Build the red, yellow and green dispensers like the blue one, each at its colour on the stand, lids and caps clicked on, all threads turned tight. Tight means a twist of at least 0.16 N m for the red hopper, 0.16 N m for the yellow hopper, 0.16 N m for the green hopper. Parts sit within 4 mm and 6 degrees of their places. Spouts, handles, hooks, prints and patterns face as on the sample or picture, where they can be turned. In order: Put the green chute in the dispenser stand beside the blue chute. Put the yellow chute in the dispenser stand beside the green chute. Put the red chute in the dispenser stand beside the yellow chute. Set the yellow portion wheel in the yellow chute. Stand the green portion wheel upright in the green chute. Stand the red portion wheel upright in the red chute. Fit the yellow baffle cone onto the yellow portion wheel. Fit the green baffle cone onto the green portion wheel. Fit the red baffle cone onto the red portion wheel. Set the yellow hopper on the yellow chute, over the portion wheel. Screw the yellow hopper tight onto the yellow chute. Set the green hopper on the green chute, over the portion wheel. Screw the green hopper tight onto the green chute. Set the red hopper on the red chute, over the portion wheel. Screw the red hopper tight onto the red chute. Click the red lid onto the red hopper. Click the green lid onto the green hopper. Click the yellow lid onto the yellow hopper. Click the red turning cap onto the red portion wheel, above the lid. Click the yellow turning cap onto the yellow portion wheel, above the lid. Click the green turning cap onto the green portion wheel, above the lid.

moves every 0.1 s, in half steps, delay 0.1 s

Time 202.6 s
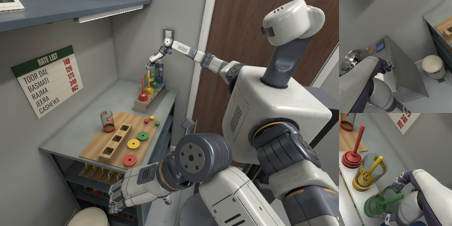C537 R478628543500600500403500476062t515506624i524584625m506584626r490540566l479539559e568591508 L493600298500600500600500493096t515512623i521394624m504394625r487393622l472396602e563573230

R501500502500538500500t501520499i499492500m500492499r500500497l500500498
R503500501500560500500t502532496i499488499m500488497l501500497
R502500499500574500500i499487498m500487497r500500497
R502500499500584500500t502530495i499484498m500484497r500500497l501501497
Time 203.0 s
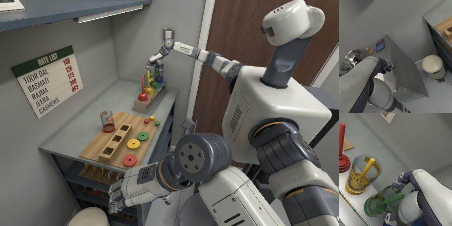C537 R479628544500600500401500514059t515509625i524583625m506584625r490540563l479539557e577586510 L493600298500600500600500493096t515512623i521394624m504394625r487393622l472396602e563573230

R499502498500586500500r500500497
R497500499500584500500t503529495r500500497l500500498
R500500500498574501500r500500497l500500498
R500500500498566501500
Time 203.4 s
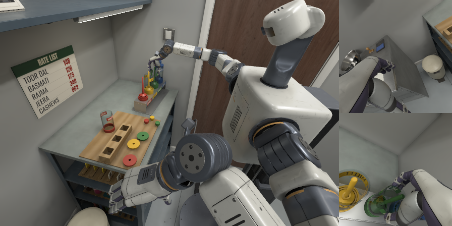C537 R478628544500600500425500566059t512509624i525583625m507584625r490540560l479540554e578585511 L493600298500600500600500493096t515512623i521394624m504394625r487393622l472396602e563573230

R500500500500560500500t506530495r500501497l500501498e469522494
R500500500500554500500
R500500500500534500500t509530495l500501498
Rt512529495i496485498m498483496r499501499
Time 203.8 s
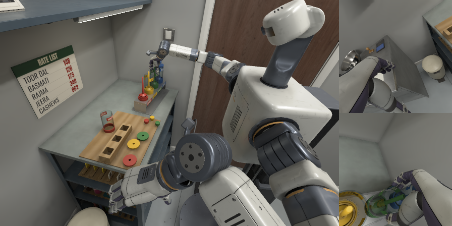C537 R478628543499600500452499587058t507510624i526582625m508584625r491541557l479541552e573589509 L493600298500600500600500493096t515512623i521394624m504394625r487393622l472396602e563573230

Rt516529495l500501499
Rt517530495r499502499
R503498501t512521498i497490499m499488498r500501500
Rt503506500i499497500m500497500r501500500
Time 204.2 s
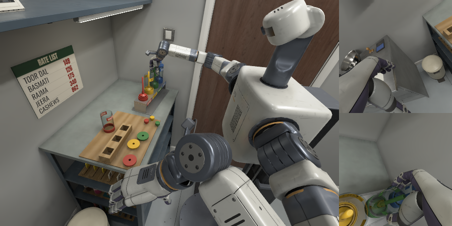C537 R478628544500600500451499587059t508509624i526582625m507584625r490542556l478542551e573589509 L493600298500600500600500493096t515512623i521394624m504394625r487393622l472396602e563573230

R503498501499502498500t499499500i500501500m501502500r500499500l500499500
Rt499497500i500503500m500504500r500499500
R502498499500502500500t500495500i500506500m500505500r500499501l500499501
Rt505490500i499512500m500510500r500498503l501498503
R500496500t506493501i498510500m500506500r500499506l501499505
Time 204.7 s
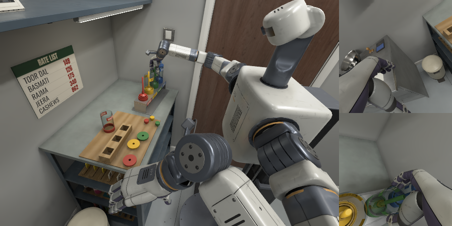C537 R478628544500600500452500588068t507505624i526587625m507589625r490541557l478540552e573589510 L493600298500600500600500493096t515512623i521394624m504394625r487393622l472396602e563573230

R500482500t506496501i498505500m499503500
R498462497t504499501i498501500m499500500r500500503l500500503
R495444489500496500500t503500500r500500502
R486438476500490500500r500500502l500500502
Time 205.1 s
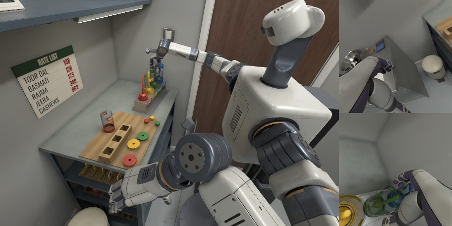C537 R478623543500600500452500588080t514499625i524595625m506594626r490540562l478539556e572588509 L493600298500600500600500493096t515512623i521394624m504394625r487393622l472396602e563573230

R470456446500478500500r500500502
R454478420500468500500r500500502l501500502
R445490406500462500500r500500502
R444492405500462500500
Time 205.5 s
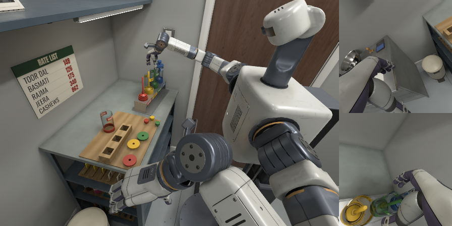C537 R471615531500600500437500578080t515499624i524595625m506594626r490540565l479539559e566591508 L493600298500600500600500493096t515512623i521394624m504394625r487393622l472396602e563573230

R447492405500462500500l500500501e460510488
R449492404500462500500
R447492405500462500500
R447494405499464498500
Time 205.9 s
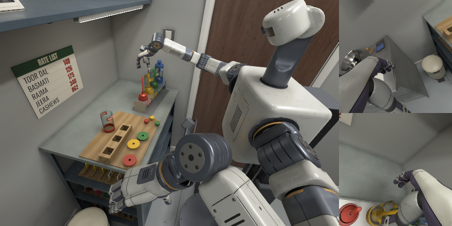C537 R460613511500600501418499558080t515499624i524595625m506594626r490540566l479539560e557593505 L493600298500600500600500493096t515512623i521394624m504394625r487393622l472396602e563573230

R447500405499462498500
R448508407498462501500
R448516410498462501500
R450524410500462500500
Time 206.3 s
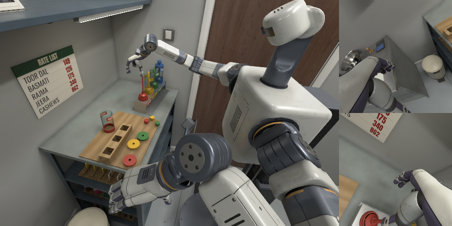C537 R449613491500600500406500533080t515499624i524595625m506594626r490540566l479539560e546597499 L493600298500600500600500493096t515512623i521394624m504394625r487393622l472396602e563573230

R450534413500464500500
R450542413498464501500
R452544412498462501500
R452546412500462500500
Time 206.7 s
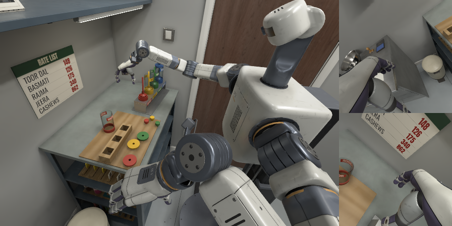C537 R439621473500600500400500507080t515499624i524595625m506594626r490540566l479539560e536602491 L493600298500600500600500493096t515512623i521394624m504394625r487393622l472396602e563573230

R453546414501462502500
R451546415499462503500
R451548415498462501500e453510450
R452546416500464500500
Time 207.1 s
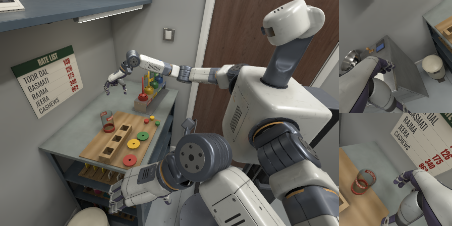C537 R429631454500600500402500479080t515499624i524595625m506594626r490540566l479539560e526606481 L493600298500600500600500493096t515512623i521394624m504394625r487393622l472396602e563573230

R456544419500466500500
R462542427500470500500
R475540454501480502500
R489534481
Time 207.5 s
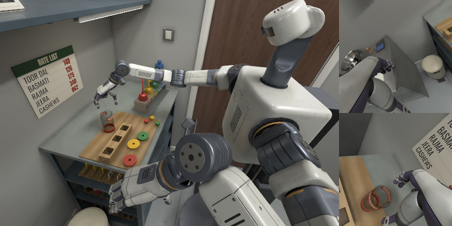C537 R420640438501600500410501457080t515499624i524595625m506594626r490540566l479539560e518607470 L493600298500600500600500493096t515512623i521394624m504394625r487393622l472396602e563573230

R499522498498498501500
hold
hold
hold
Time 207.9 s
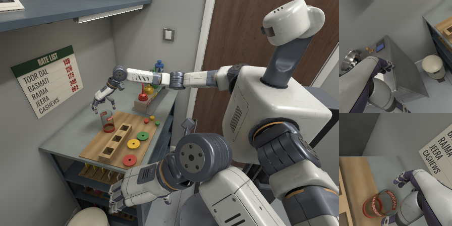C537 R419643437500600500411500455080t515499624i524595625m506594626r490540566l479539560e518608469 L493600299500600500600500493096t515512623i521394624m504394625r487393622l472396602e563573230

R498512501
R498522501
R500530500
R500528500t500505500i500495500m500495500
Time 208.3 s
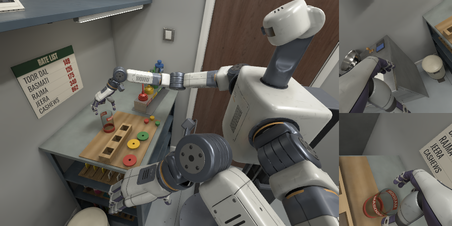C537 R419646437500600500411500455080t515499624i524595625m506594626r490540566l479539560e518610469 L493600298500600500600500493096t515512623i521394624m504394625r487393622l472396602e563573230

R500528500
R500524500t500505500i500495500m500495500
R500514500t500505500i500495500m500495500
Rt500505500i500495500m500495500
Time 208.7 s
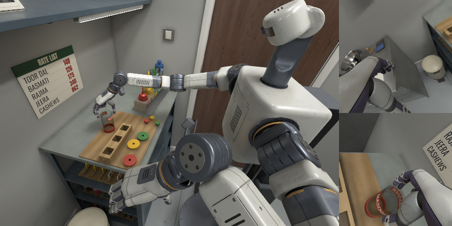C537 R419652437500600500411500455070t515504624i524589625m506589626r490540566l479539560e519612468 L493600298500600500600500493096t515512623i521394624m504394625r487393622l472396602e563573230

Rt500505500i500495500m500495500
Rt500505500i500495500m500495500
Rt500499500i500495500m500500499
Rt500504500i500499500m500498499
Rt500512500i500497500m500496499r500501498l500500498
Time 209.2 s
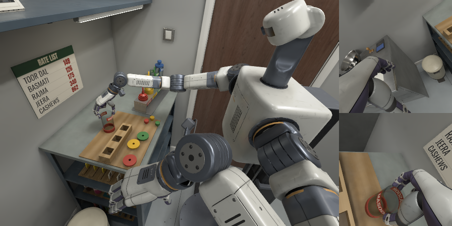C537 R419652437500600500411500455063t515507624i524584625m506585625r490540566l479539560e519612468 L493600298500600500600500493096t515512623i521394624m504394625r487393622l472396602e563573230

R500498500t501519499i499494500m500492499r500500497l501500497
R500490500t501519499i499492500m500491499
R500482500i499491499m500490498r500500497l501501497
R500472500r500500497
R500468500l500500498
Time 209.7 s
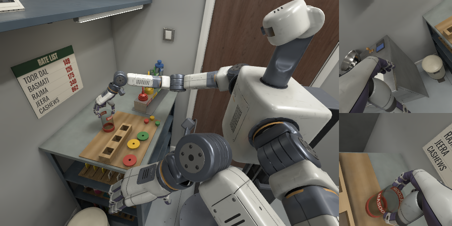C537 R419650438500600500411500455060t515509625i524584625m506584625r490540562l479540556e519611468 L493600298500600500600500493096t515512623i521394624m504394625r487393622l472396602e563573230

R500472500t501518498m500491499r500500497l500500498
R500480500
Rr500501497l500501498
hold
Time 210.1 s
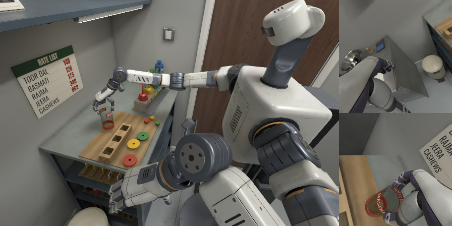C537 R419644438500600500411500455060t515509625i524584625m506584625r491540559l479540554e518609469 L493600298500600500600500493096t515512623i521394624m504394625r487393622l472396602e563573230

hold
R508486509r499501498l500501498
R518470522
R530448540500502500500
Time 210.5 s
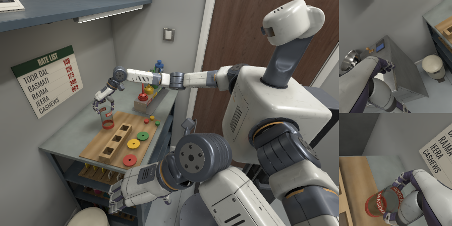C537 R420643439500600500411500455060t515509625i524584625m506584625r490541557l478541552e519608471 L493600298500600500600500493096t515512623i521394624m504394625r487393622l472396602e563573230

R539434553500504500500r500502499
R546422563
R547420565500502500500e533466555
R547418565502502499500
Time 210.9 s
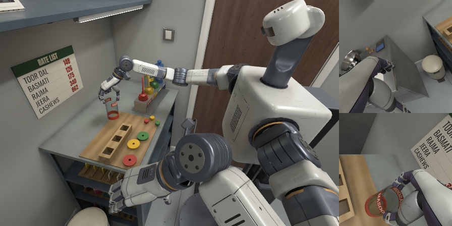C537 R428629450499600500410499457060t515509625i524584625m506584625r490543556l478542551e526604482 L493600298500600500600500493096t515512623i521394624m504394625r487393622l472396602e563573230

R547420565502504499500
R547418565
R549418564499502498500
R549420564499502498500
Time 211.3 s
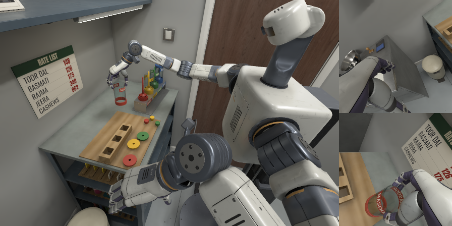C537 R438612463499600501409500459060t515509625i524584625m506584625r490543556l478542551e533597491 L493600298500600500600500493096t515512623i521394624m504394625r487393622l472396602e563573230

R547420565
R547420565502504499500
R548422566
R553430573500504500500
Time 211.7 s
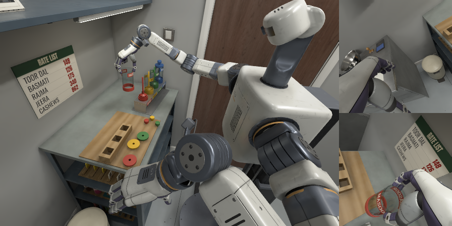C537 R448595477500600501408500461060t515509625i524584625m506584625r490543556l478542551e538589496 L493600298500600500600500493096t515512623i521394624m504394625r487393622l472396602e563573230

R556444578
R557462580500502500500
R553478573502502499500
R537504550
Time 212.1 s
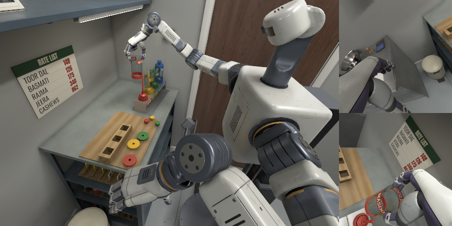C537 R460585493499600501407500462060t515509625i524584625m506584625r490543556l478542551e547585502 L493600298500600500600500493096t515512623i521394624m504394625r487393622l472396602e563573230

R518522522
R505520507
hold
hold
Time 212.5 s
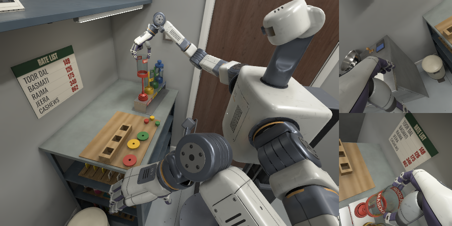C537 R463588498500600501407500463060t515509624i524584625m506584625r490543556l478542551e550586503 L493600298500600500600500493096t515512623i521394624m504394625r487393622l472396602e563573230

R500500500500502500500
hold
hold
R500516500
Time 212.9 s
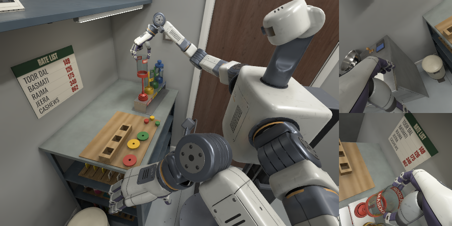C537 R463588498500600501407500463060t515509625i524584625m506584625r490543556l478542551e550586503 L493600298500600500600500493096t515512623i521394624m504394625r487393622l472396602e563573230

R499534498
R500556500500498500500e528514510
R501572502
R500580500
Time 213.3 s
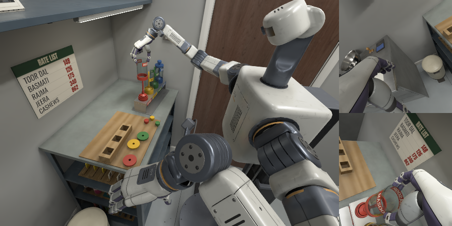C537 R463596498500600501407501463060t515509624i524584625m506584625r490543556l478542551e555589505 L493600298500600500600500493096t515512623i521394624m504394625r487393622l472396602e563573230

R499584498
R500582500
R502578499
R502562499
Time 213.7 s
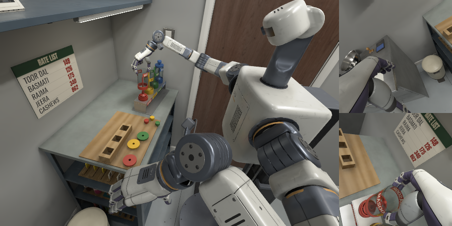C537 R463614498500600501407501463060t515509624i524584625m506584625r490543556l478542551e561594506 L493600298500600500600500493096t515512623i521394624m504394625r487393622l472396602e563573230

R500542500
R500520500
R500506500
hold
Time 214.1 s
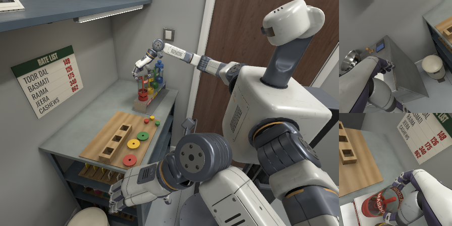C537 R463621498500600501407500462060t515509624i524584625m506584625r490543556l478542551e563595506 L493600298500600500600500493096t515512623i521394624m504394625r487393622l472396602e563573230

hold
R500506500
R500512500500502500500
R500510500
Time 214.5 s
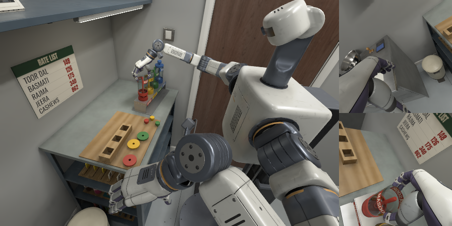C537 R463622498500600501407500463060t515509624i524584625m506584625r490543556l478542551e563595506 L493600298500600500600500493096t515512623i521394624m504394625r487393622l472396602e563573230

R500504500
R500508500
R500514500
R500518500
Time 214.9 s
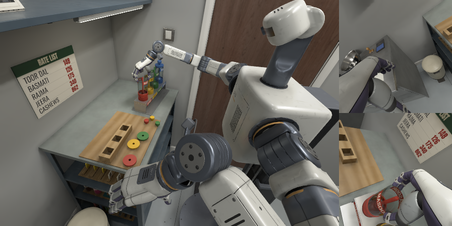C537 R463624498500600501407500463060t515509624i524584625m506584625r490543556l478542551e563596506 L493600298500600500600500493096t515512623i521394624m504394625r487393622l472396602e563573230

R500516500
R500510500
hold
hold
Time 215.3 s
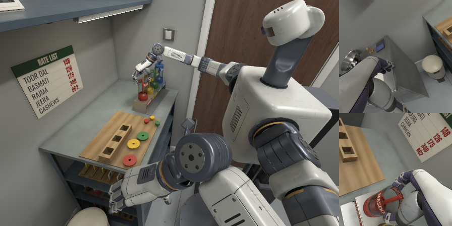C537 R463627498500600501407500463060t515509624i524584625m506584625r490543556l478542551e564596506 L493600298500600500600500493096t515512623i521394624m504394625r487393622l472396602e563573230

hold
R498502501500538500500
R500502500500570500500t500514499i500494500m500493499
R500502500500556500500t500505500i500498500m500498500
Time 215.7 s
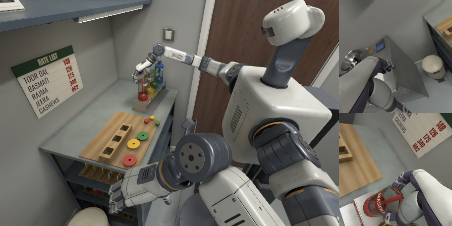C537 R463627498500600501401501487060t515509624i524584625m506584625r490543556l478542551e567595507 L493600298500600500600500493096t515512623i521394624m504394625r487393622l472396602e563573230

R500500500t500499500i500501500m500501500
R498500501498504501500t501497500i500503500m500503500
R499500503498498501500t501495500i500505500m500505500
R501500502497482499500t501494500i500507500m500506500r500498504l500499504
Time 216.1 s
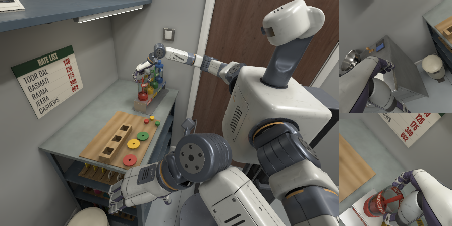C537 R463627498500600500400500496066t515506624i524587625m506587625r490543556l478542551e567595508 L493600298500600500600500493096t515512623i521394624m504394625r487393622l472396602e563573230

R502498499497460499500i500505500m500504500l500499503
R500498500500438500500t500498500r500498507l501498506
R498500501500422500500l500500503
R498500501500412500500r500500503l500500503
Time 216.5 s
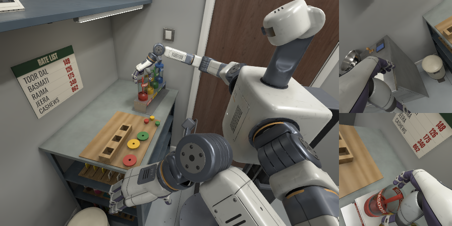C537 R463627498501600500409500458075t515502624i524592625m506591625r490541562l478540556e562597506 L493600298500600500600500493096t515512623i521394624m504394625r487393622l472396602e563573230

R499500498500410500500r500500502l500500502
R499500498501410502500r500500502
R500500500501414502500t500505500i500494500m500495500r500499503l501499502
R500500500500426500500
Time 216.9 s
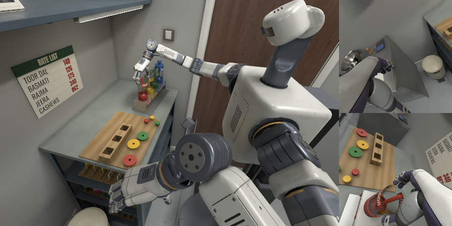C537 R463627498500600500453500412073t515502624i524591625m506591625r490541565l478540558e546598499 L493600298500600500600500493096t515512623i521394624m504394625r487393622l472396602e563573230

R500500500500446500500i500494500m500495500
R500500500500470500500t500504500i500494500m500495500
Rt500504500i500494500m500495500
Rt500499500i500495500m500495500
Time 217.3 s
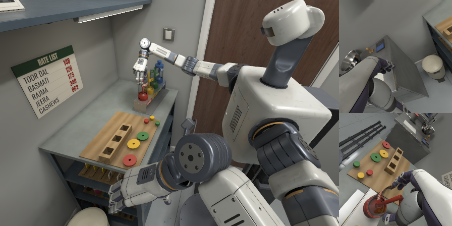C537 R463627498500600499477499403062t515506624i524584625m506584625r490540566l479539559e538595495 L493600298500600500600500493096t515512623i521394624m504394625r487393622l472396602e563573230

R500500500502504499500t500503500i499499500m500499500
R500500500502524499500t500511500i499496500m500497500r500501498l500500499
R498502501500550500500t501519499i499494500m500495499r500500497l500500497e558512531
R502502503500580500500t501519499i499492500m500492499l501500497
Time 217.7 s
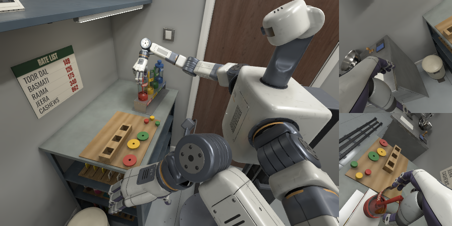C537 R463627498500600500460500408061t515508624i524583625m506584625r490540564l479539558e543597498 L493600298500600500600500493096t515512623i521394624m504394625r487393622l472396602e563573230

R502502503500600500500t501519498i499490499m500491498r500500497
R501502502500608500500i499489499m500490498r500500497l501501498
R500502500500608500500l500500498
R500502500500604500500r500500497l500500498
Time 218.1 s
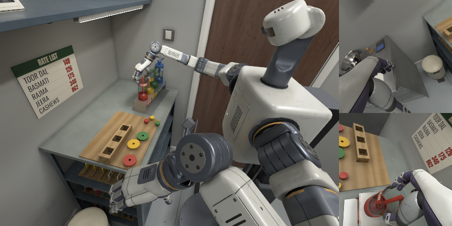C537 R463627498501600500409500459060t515508624i524583625m507584625r490540561l479540555e563596506 L493600298500600500600500493096t515512623i521394624m504394625r487393622l472396602e563573230

R500502500500598500500l500500498
R500502500500598500500
R500502500502600499500t502518499r500501497l500501498
R500502500502604499500
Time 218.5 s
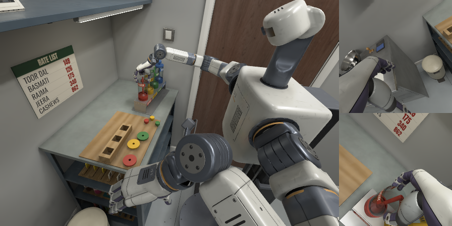C537 R463627498500600500404500528060t515508624i524583625m507584625r490540559l479540553e567595507 L493600298500600500600500493096t515512623i521394624m504394625r487393622l472396602e563573230

R500502500500606500500
R500502500499602498500
R500500500499586498500m499491499r499501499l500501499
R500500500501558497500
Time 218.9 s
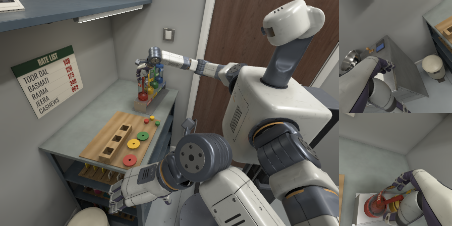C537 R463627498499600499444500583060t515508625i524583625m506583625r490541557l478541552e555601502 L493600298500600500600500493096t515512623i521394624m504394625r487393622l472396602e563573230

R500500500501528497500
Rr500502499
hold
hold
